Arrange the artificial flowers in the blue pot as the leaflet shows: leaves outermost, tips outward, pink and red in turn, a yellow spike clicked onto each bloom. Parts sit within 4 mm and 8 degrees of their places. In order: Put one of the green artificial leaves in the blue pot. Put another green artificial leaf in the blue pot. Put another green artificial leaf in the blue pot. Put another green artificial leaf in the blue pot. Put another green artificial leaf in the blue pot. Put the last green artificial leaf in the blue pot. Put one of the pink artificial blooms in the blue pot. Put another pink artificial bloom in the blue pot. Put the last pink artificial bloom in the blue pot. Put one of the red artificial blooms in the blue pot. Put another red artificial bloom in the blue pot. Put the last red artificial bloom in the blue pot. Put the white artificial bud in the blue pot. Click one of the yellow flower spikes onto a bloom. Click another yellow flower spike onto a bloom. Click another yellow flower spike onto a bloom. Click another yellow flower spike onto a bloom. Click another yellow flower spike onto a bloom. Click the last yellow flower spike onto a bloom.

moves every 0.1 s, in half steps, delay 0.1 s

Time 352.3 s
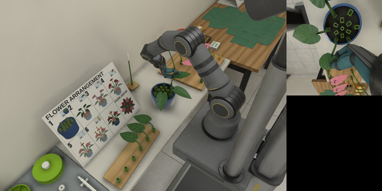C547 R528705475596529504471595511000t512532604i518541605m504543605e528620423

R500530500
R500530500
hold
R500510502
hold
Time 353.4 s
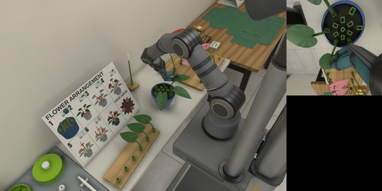C547 R528711475596529504471595511000t512531605i518543605m504544605e526622425

R464478558t500497500i500502500m500502500
R457470565t500497500i500503500m500503500
R452462558500498500500t500493500i500510500m500509500
R453458538500496500500t501495500
R454456496501486496500
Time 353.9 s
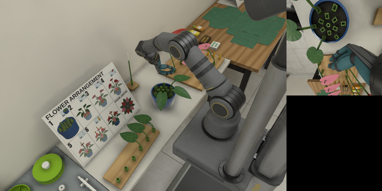C547 R520705487596529504470595511011t512526605i518549605m504550605e524630430

R456458450499474494500m499503501
R456466404499460492500i500502501
R458474374497450490500
R454484355495442489500
R453492347493436489500
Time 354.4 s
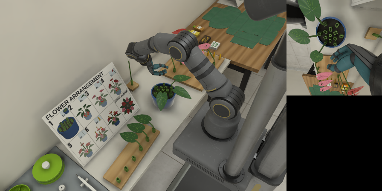C547 R510698472593525527474596503018t513524605i518555606m503555605e524619416

R449500344493432491500
R447504348491430493500
R445508350491428493500
R442512353491426495500
R442516353491422495500
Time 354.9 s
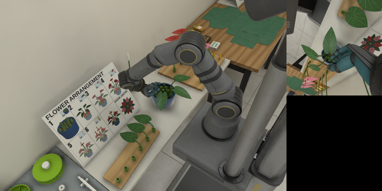C547 R498698441568522569483598486019t513524605i518555606m503555605e527611400

R440520355490422497500
R438522357492420497500
R436524359492420499500
R435528361492418499500
R437530365492418499500
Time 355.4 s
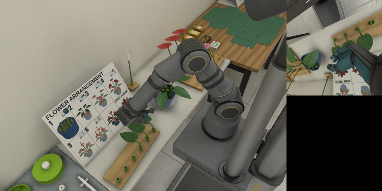C547 R483703410518525595497597475019t513524605i518555606m503555605e525612390

R437534367494418499500
R438538373494420499500
R444540390496426499500
R453540411498434500500
R467538441498446500500
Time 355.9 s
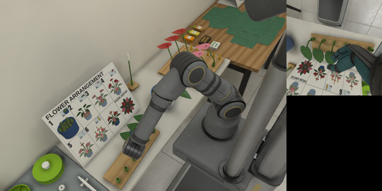C547 R467711383463529588514596474019t513524605i518555606m503555605e520617381

R480534467498460500500
R489524489498476500500
hold
hold
hold
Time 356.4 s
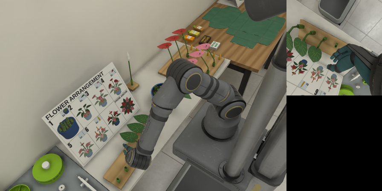C547 R463716376444530578520595478019t513524605i518555606m503555605e519619379

hold
hold
hold
R501498504
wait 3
R505512521500498500500
R511524542
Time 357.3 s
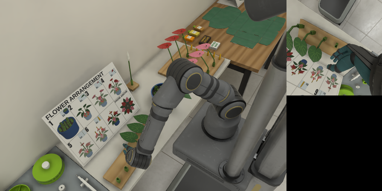C547 R463716376444530578520595477019t513524605i518555606m503555605e519618380

R514530560
R514528564e495500524
R510522562
R505516553
R504508535
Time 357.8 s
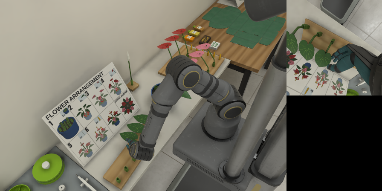C547 R466722388444530577520595478019t513524605i518555606m503555605e518618384

R502504518
hold
hold
hold
Rt501507500i500495500m500494500
Rt501511499i500489498m500489498
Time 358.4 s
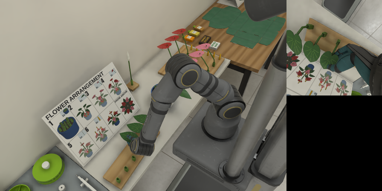C547 R466723391444530577520595478016t513525605i518554606m503554606e518618384

hold
hold
Rt500502500
Rt500503500i499497500m501498500
Rt499504499i499495500
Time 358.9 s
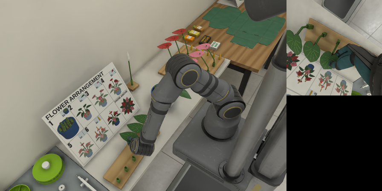C547 R466723391444530577520595478000t514533604i518545604m503545604e518618384

Rt499506499i499493499m501497500
Rt499507498i499493498m501496499
Ri499493497m500496498
Rt499509496i500495497m499497497
hold
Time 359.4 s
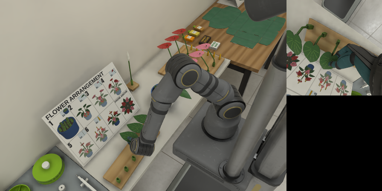C547 R466723391444530577520595478000t513533605i517543605m504543604e518618384

hold
R500482502
R502462502
R502444502
R501436504
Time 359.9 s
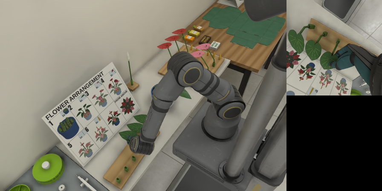C547 R466718391443530577520595478000t512534604i518544604m503544603e522615385

R500424502
R499412504
R504406517502508498500
R508408535504518497500
R516424567506538497500
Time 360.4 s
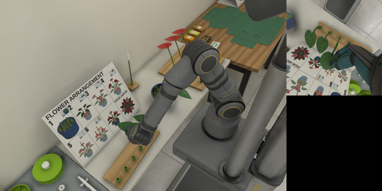C547 R466700393447529579520595478000t512534604i518544604m503544603e533607388

R522440598511554495500
R533460623510564497500
R537470634510566497500
R543478639508562501500
R546482641508560501500
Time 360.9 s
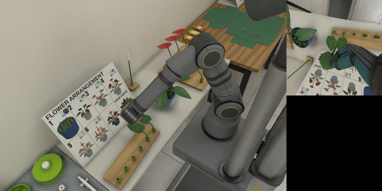C547 R474690418486525596512597477000t512534604i518544604m503544603e535606393

R548486643506556503500
R550490642503556504500
R552494642501552506500
R554498642501548508500
R556504642499544508500
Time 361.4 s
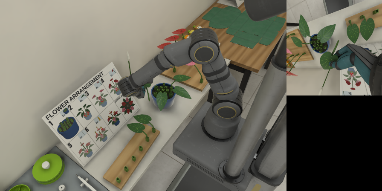C547 R485688446521522595500597477000t512534604i518544604m503544603e535607399

R557510640497540508500
R561520635495534505500
R566530628495526505500
R568540612498516504500
R566544595500508502500
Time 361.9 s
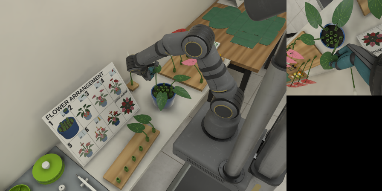C547 R498692474544526586489596476000t512534604i518544604m503544603e533610408

R555542572
R544536552
R526522530
hold
hold
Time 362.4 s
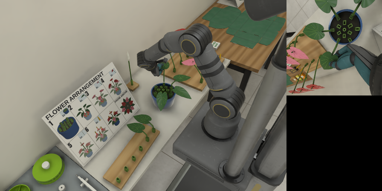C547 R509700487546527585489596476000t512534604i518544604m503544603e532613415

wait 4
R500500498
hold
hold
hold
R500508502500504500500
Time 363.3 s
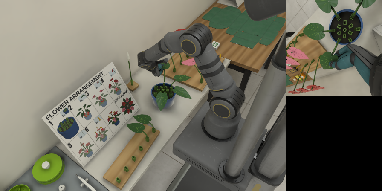C547 R509700487546527585489596476000t512534604i518544604m503544603e532613415

R499514504500506500500
R499518504500506500500
R500514502
R500512500
R500510500
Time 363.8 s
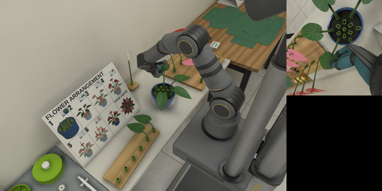C547 R509703487549526583488596477000t512534604i518544604m503544603e530614416

R500510500
R500508500
R500506500
hold
hold
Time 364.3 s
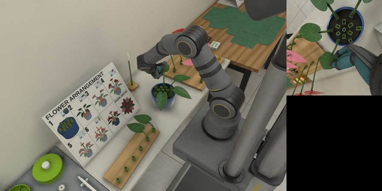C547 R508705487549526583488596477000t512534604i518544604m503544603e529615417

R502500502
hold
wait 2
R500512500
R500524500
R500530500
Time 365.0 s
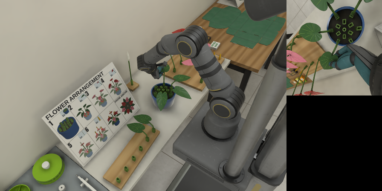C547 R509705487549526583488596477000t512534604i518544604m503544603e529615417

R500530500
R500520500
hold
hold
hold
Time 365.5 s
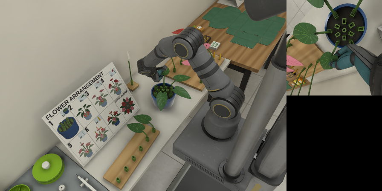C547 R509711487549526583488596477000t512534604i518544604m503544603e527618418

Rt499501500i500500499m501500500
R496500501i500501500m501500500
R478496501t500500499m500501500
R455494502t500499500
R429488501t500498500i500501500m499502500
R415482499t500497500i500502500m499503500
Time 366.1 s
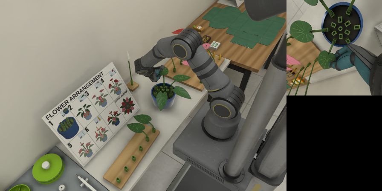C547 R504710487549526583488596476000t512532604i518545605m503545604e526619419

R414470491t500494500i500506500m500506500
R424462476t501494500i500508501m500507501
R443460442499494496500t501495500m500506501
R461466410497488494500m500504501
R474476376495480491500t500498500i500502500
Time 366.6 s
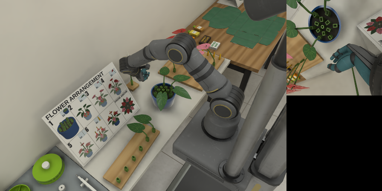C547 R487703479547526584490596475016t513525604i518553605m503553604e521621416

R482486357495476491500
R481496346493468493500
R484504345493464495500
R482512342492458497500
R482516342494454497500
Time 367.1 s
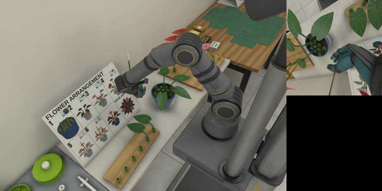C547 R482702447527528592501595470018t513524604i518554605m503554605e525613403

R480520344494450499500
R479522348494448501500
R479524350496442503500
R479526352495440505500
R478530356497438506500
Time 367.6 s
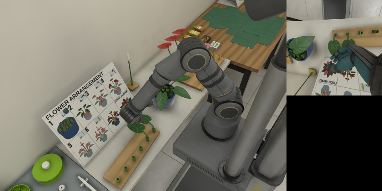C547 R476707414488531594513595470018t513524604i518554605m503554605e527611392

R479534366497438508500
R484536387499442506500
R489536412499448506500
R497538447499460506500
R503536478499470504500
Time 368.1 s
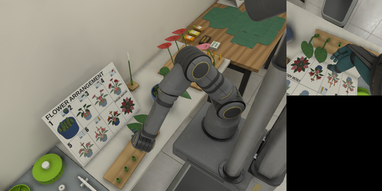C547 R471715390450530581519595477018t513524604i518554605m503554605e525613384

R504526499500482502500
hold
hold
hold
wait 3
R499498504
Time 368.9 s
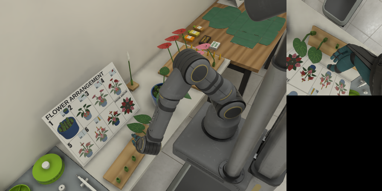C547 R472718389443530577520595478018t513524604i518554605m503554605e524613384

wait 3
R505508521
R511518540
R513522556
R510522560
R507516557
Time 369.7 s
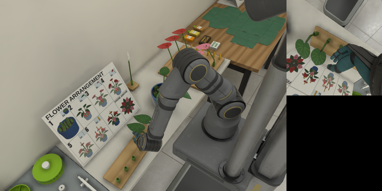C547 R473721396443529577520596478018t513524604i518554605m503554605e524614385

R504512549
R502506533
hold
R499500506
hold
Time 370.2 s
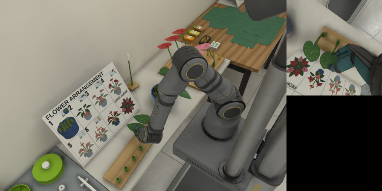C547 R474723403443530577520595478018t513524604i518554605m503554605e523614387

hold
Rt501510500i500489499m501490499
hold
hold
hold
Rt500503500
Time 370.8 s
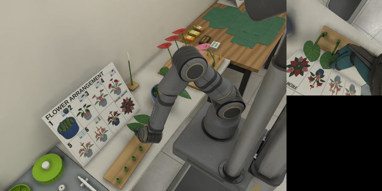C547 R473723403443530577520595478000t514532604i518545605m504545604e523614387

Rt500505499i499497499
Rt500507498i499496499m500499500
Rt500507497i499495499m499498500
Rt500508496i500494498m499497499
R502500502t500508495i500494497m499496499
hold
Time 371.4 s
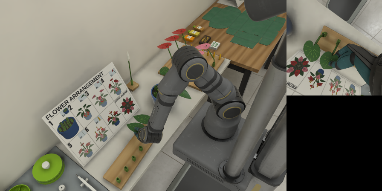C547 R473723403443530577520595478000t513534604i517543605m503544604e523614387

hold
hold
R500480502
R500462502
R500444502
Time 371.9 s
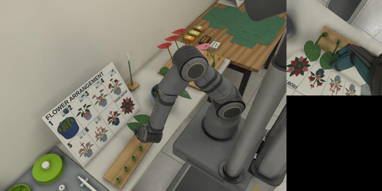C547 R473720403443530577520595478000t513533603i517543604m502543604e525612388

R502434502
R501426508
R500422518500502500500
R499422542500506500500
R499424568500510500500
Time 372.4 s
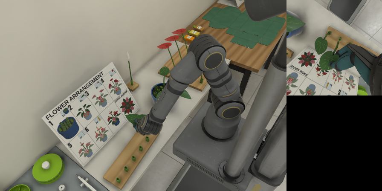C547 R474707405444530577520595478000t513533603i517543604m502543604e535606389

R503430601500512500500
R510438624502512500500
R518450641502510500500
R525464650502508502500
R532480655502506502500
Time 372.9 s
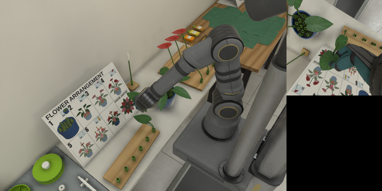C547 R476693432450529582518596477000t513533603i517543604m502543604e550601394

R538494658502504502500
R545508655504502502500
R545522649
R545532633502498502500
R540536612
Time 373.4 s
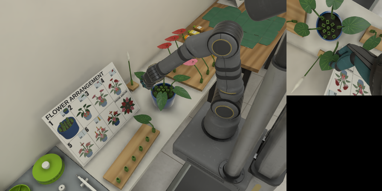C547 R484694461451527583516596478000t513533603i517543604m502543604e550602398

R528534582
R513528554
R504518529
hold
R499502504
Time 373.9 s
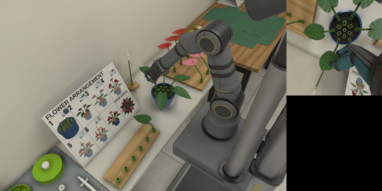C547 R488700476450527582516596478000t513533603i517543604m502543604e544604405

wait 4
R500500500
hold
hold
R502502502496498498500
R499504504491496495500
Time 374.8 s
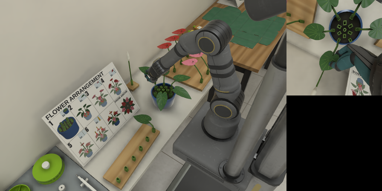C547 R488700476450528582516596478000t513533603i517543604m502543604e544605405

R499506504487494492500
R498506504485492492500
R500506502487494494500
R500508502
R500508502496498498500
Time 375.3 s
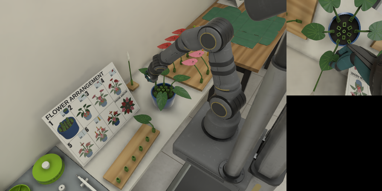C547 R488702476449537577522593470000t513533603i517543604m502543604e546605410

R500510502
R500512500
R500512500
R500512500
R500510502
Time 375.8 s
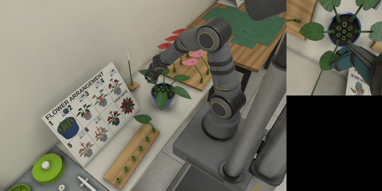C547 R488704476448538577523592469000t513533603i517543604m502543604e545606411

hold
hold
hold
R500512500
R500524500
R500534500
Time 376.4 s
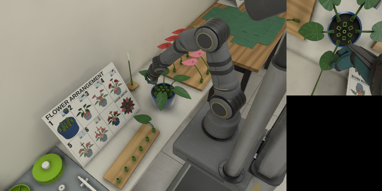C547 R488706476448538577522593469000t513533603i517543604m502543604e542607411

R500530500
R502520500
hold
hold
hold
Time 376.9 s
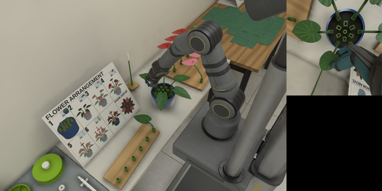C547 R488711476448538577523593469000t513533603i517543604m502543604e538608411

Rt500507497i500501500m501501499
R498500498t500502499i500501500m501500500
R490496483t500499500m500501500e490498481
R481492463e490494468
R467484443t500498500i500501500m499502500e495492461
R456478434t500497500i500502500m499503500
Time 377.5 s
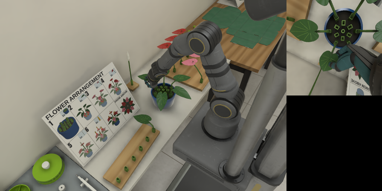C547 R487710474448538577523592469000t513532603i517545604m503544604e537608409

R444466430t500494500i500507500m499507500
R440458432500504498500t500495501i500508501m500509501
R445456439499518494500t500496501m501507501
R457464446497532490500t500497501i500504501
R470474450496546485500
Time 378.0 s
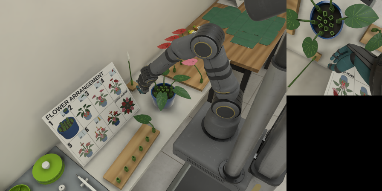C547 R476703459451538578523592469014t513526604i517552605m502553605e538606402

R482484449496552483500m501501500
R487494442498558482500
R488502434501560480500
R486512422505562478500
R483520411509562477500
